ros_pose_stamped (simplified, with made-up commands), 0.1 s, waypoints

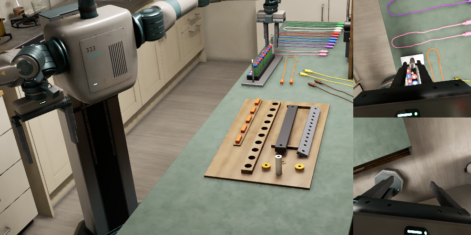R 456 -391 268, 0 0 -100, 0 -100 0, 128. L 56 933 75, 0 0 -100, 89 45 0, 35. Base. Camera 1668 -799 960, -73 50 -47, 61 78 -11
right_pose: {position: {x: 0.4564, y: -0.3913, z: 0.2682}, orientation: {x: 1.000, y: 0.000, z: -0.001, w: 0.000}}
right_gripper: {position: 0.1280}
left_pose: {position: {x: 0.0559, y: 0.9332, z: 0.0749}, orientation: {x: 0.524, y: 0.851, z: 0.000, w: 0.000}}
left_gripper: {position: 0.0347}
base: {forward: 0.0000, left: 0.0000, turn_left: 0.000}

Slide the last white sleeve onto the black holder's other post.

right_pose: {position: {x: 0.4563, y: -0.3918, z: 0.2680}, orientation: {x: 1.000, y: 0.000, z: -0.001, w: -0.001}}
left_pose: {position: {x: 0.0567, y: 0.9321, z: 0.1234}, orientation: {x: 0.522, y: 0.853, z: 0.000, w: 0.002}}
left_gripper: {position: 0.0354}
base: {forward: -0.0006, left: 0.0006, turn_left: 0.000}
